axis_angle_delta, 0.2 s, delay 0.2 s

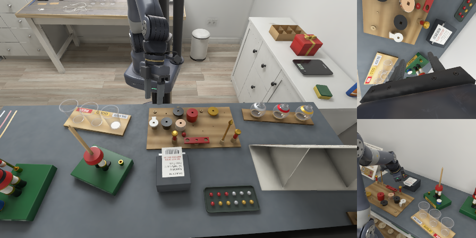R 432 194 212, 45 6 -89, 47 83 29, 60. Base. Camera 839 378 667, -59 -13 -79, -25 97 3

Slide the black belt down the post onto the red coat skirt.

position: -5.8 3.3 -3.8; rotation: -0.53 -0.40 0.75 17.5
